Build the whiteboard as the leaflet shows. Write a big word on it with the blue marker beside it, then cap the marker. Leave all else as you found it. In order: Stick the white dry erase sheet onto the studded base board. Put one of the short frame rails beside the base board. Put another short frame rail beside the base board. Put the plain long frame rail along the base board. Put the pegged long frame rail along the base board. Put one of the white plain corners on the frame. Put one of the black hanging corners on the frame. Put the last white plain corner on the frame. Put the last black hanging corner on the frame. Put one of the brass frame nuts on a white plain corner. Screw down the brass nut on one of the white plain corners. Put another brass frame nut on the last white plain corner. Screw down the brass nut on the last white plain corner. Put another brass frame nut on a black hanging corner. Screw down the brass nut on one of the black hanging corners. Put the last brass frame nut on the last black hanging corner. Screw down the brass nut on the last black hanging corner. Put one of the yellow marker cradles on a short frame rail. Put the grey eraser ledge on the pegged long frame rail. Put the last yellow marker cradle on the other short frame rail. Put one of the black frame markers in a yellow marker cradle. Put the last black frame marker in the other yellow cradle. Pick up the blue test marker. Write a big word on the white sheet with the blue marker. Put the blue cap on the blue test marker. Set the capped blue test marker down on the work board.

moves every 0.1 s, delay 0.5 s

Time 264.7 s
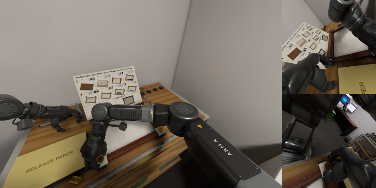C536 R453617289500600500465499406031t515524624i524570625m506569625r490541565l479539559e534565303 L411598319500600500439500420051t515487624i524420626m506420626r490460566l479461560e361554232 E500530

R480499491t499507499
R480499503t496506499e478496494
R484499514t493502500e481496495
R494499522t492498501
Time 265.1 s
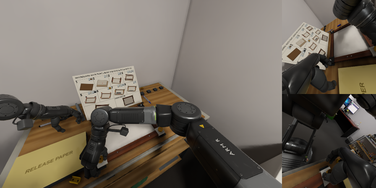C536 R454618282500600500465500406035t517520625i524570625m506570625r490540566l479539559e536565303 L410597319500600500439500421051t515487624i524420626m506420626r490460566l479461560e360554232 E500530

R505500523t493494501
R516500517t496490501
R522500509t500489502
R522500497t504490502
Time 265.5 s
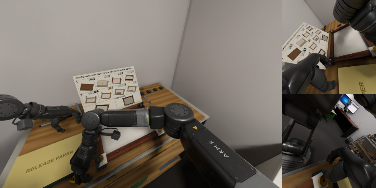C536 R447617282500600499465500406023t518532623i524570625m506570626r490540566l479539560e528565302 L410598320500600500439500420051t515487624i524420626m506420626r490460566l479461560e361554232 E500530

R518500486t507494501
R507499479t508499500e506497502
R496499478t506503500
R486499484t503505500
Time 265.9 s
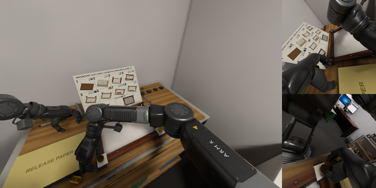C536 R450617288500600500465499406027t508528623i524570625m506570626r490540566l479539560e530565302 L411597319500600500439500421051t515487624i524420626m506420626r490460566l479461560e361554232 E500530

R481499492t500508499
R480499504t496509499
R484499514
R494500522t490500500
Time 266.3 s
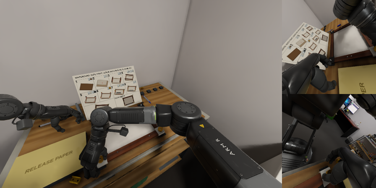C536 R454617282500600500465500406039t517516625i524570625m506569626r490540566l479539560e535564303 L410597319500600500439500421051t515487624i524420626m506420626r490460566l479461560e360554232 E500530

R505500524t491494501
R516501519501500500500t493490501
R523501510t498487502e518497505
R523500497t502489502
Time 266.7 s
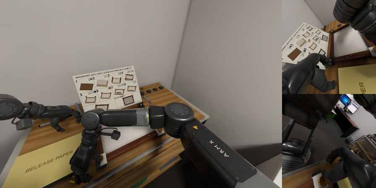C536 R447617281500600499465499406025t523529623i524570625m506569626r490540566l479539560e530565302 L410597319500600500439500421051t515487624i524420626m506420626r490460566l479461560e361554232 E500530

R518499487t506493502
R508499480t508499501
R497499478t508504500
R487499483t506508500
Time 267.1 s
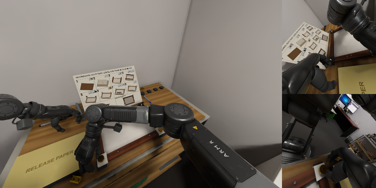C536 R451617288500600500465500406029t507526623i524570625m506569626r490540566l479539560e532565302 L411597319500600500439500421051t515487624i524420626m506420626r490460566l479461560e361554232 E500530

R480499491t502511499
R480499503t498511499
R483500514t493508499e481497495
R493500522t491502500
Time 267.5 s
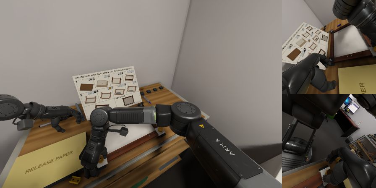C536 R454618283500600500465500406041t513513625i524570625m506569626r490540566l479539560e536565303 L410597319500600500439500421051t515487624i524420626m506420626r490460566l479461560e360554232 E500530

R505500524t491496500
R516500518t493491501
R523501510t497488502
R523500498t502488502
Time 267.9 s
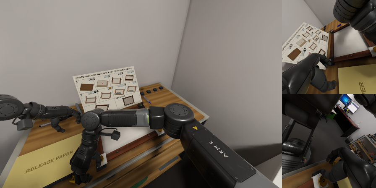C536 R447617281500600500465500406026t523528624i524570625m506569626r490540566l479539560e530566302 L410597320500600500439500421051t515487624i524420626m506420626r490460566l479461560e361554232 E500530

R519500487t508491502
R509499479t509497501
R498499478t508503501e496498499
R487499483t506507500e485498496
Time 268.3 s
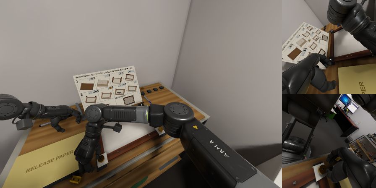C536 R449617288500600500465500406024t508531622i524570625m506569626r490540566l479539560e530564302 L411597319500600500439500421051t515487624i524420626m506420626r490460566l479461560e361554232 E500530

R480499492t502510500e479499494
R480499503t498511499
R484499514t494508499
R493500521t492502499
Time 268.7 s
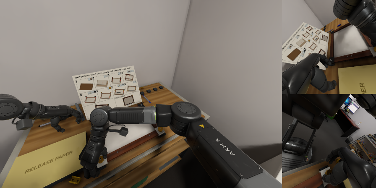C536 R454617283500600500465500406041t514514625i524570625m506569626r490540566l479539560e536565303 L410597319500600500439500421051t515487624i524420626m506420626r490460566l479461560e360554232 E500530

R504501523t491496500
R516501519t491491502
R522501513t495486503
R519501509t500484503
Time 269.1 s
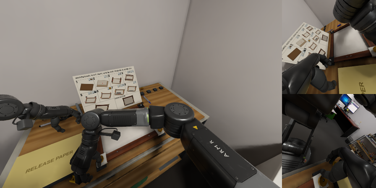C536 R447617281500600500465500406026t524528624i524570625m506569626r490540566l479539560e530565302 L410597320500600500439500421051t515487624i524420626m506420626r490460566l479461560e361554232 E500530

R513501508t507486503
Rt508493501
R501499501t504501500
Rt503504500
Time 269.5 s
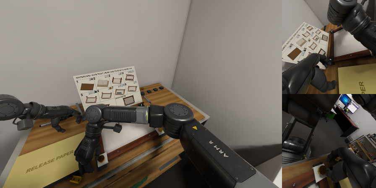C536 R450617289499600500465500406023t505532622i524570625m506569626r490540566l479539560e532565302 L411598319500600500439500421051t515487624i524420626m506420626r490460566l479461560e361554232 E500530

Rt501505500
Rm500501500
Rt500506500i500496500m500495500
Rt500506500
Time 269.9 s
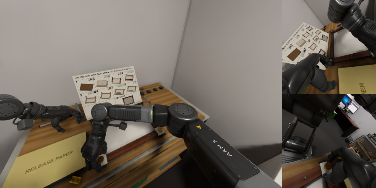C536 R453618291500600500465500406036t514519625i524570625m506569626r490540566l479539560e533566303 L410597319500600500439500421051t515487624i524420626m506420626r490460566l479461560e361554232 E500530

Rt500506500i500496501m500494500
Rt500505499i500496500m500499499
Rt501508498i500497499m500496498
Rt502523492i499490496m500489495r500500497l500501498
Rt503531488i498486495m499484494l501500497
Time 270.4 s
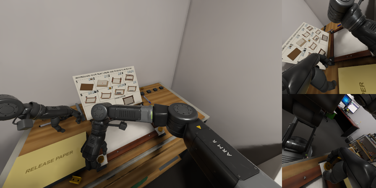C536 R453618291500600500465500406030t515523625i524569625m506569626r490540566l479539560e534566303 L410598319500600500439500421051t515487624i524420626m506420626r490460566l479461560e361554232 E500530

Rt504534485i497483494m499483492r500500497
R501498499500512500500r500500497l501501497e510496503
R501499499500532500500t505532486m500483493r500500497l501501497
R502499499500546500500t504530487i498484495m500485494e539497507
R502498499500549501500t503526490i499486496m500487495r500501497l500500498
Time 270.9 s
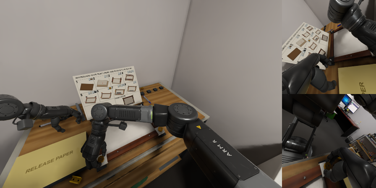C536 R453618291500600500465500406020t515530624i524565625m506565625r490540566l479539559e534566303 L410598319500600500439500421051t515487624i524420626m506420626r490460566l479461560e361554232 E500530

R502498498500547501500t502518494i499490497m499490496l500500498
R501499498500542501500t502515496i499491498m500492497r500501497l500500498e519478503
R501499498500538500500t503514496i498492498r500501497l500501498e510483501
R501499498500538500500t503514496i499493498m500492497e506503500
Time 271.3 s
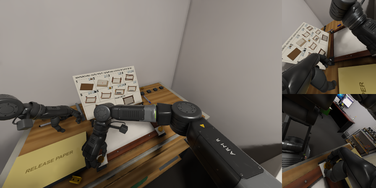C536 R453618291501600500439501421018t515531624i523565625m506563625r490540561l479540555e543564305 L411597319500600500439500421051t515487624i524420626m506420626r490460566l479461560e361554232 E500530

R502499498500540500500r500501499e503528498
R501499498500540500500r500501499l500501499e497546495
R501498499501530500500t504518494i499491497m500490496e493538494
R501498499501516500500t504519494r499501499
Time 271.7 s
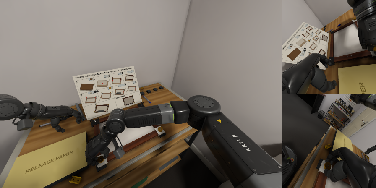C536 R453618290500600500404500473019t514530624i524565625m506564625r490541558l479540552e553557306 L410597319500600500439500421051t515487624i524420626m506420626r490460566l479461560e361554232 E500530

R501499499501506500500i498490497m499489496
Rt504520493
hold
hold
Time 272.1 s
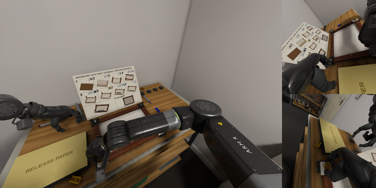C536 R453618290500600499402500521019t514530624i524565625m506564625r490542556l478541551e554567305 L410597319500600500439500421051t515487624i524420626m506420626r490460566l479461560e361554232 E500530

Rt504520493
hold
R501498498
hold
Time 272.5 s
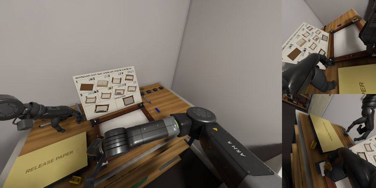C536 R453618290500600500406500535019t514531624i524565625m506564625r490543556l478542551e553572304 L410598319500600500439500421051t515487624i524420626m506420626r490460566l479461560e361554232 E500530

hold
R501499498500517500500
R501499498500534500500
R501499498500542500500
